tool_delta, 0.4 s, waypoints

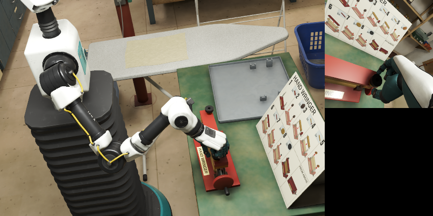R 36 1109 973, -1 100 -1, 99 0 -14, 24, tips 12 21 124, 18 74 125, 6 45 75, -10 41 66, -21 40 60. Base. Camera 1291, -9 66 74, 99 14 0

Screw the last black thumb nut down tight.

R500500500499501500481t486514499i514486499m500500499r500500499l499500499 B500500500
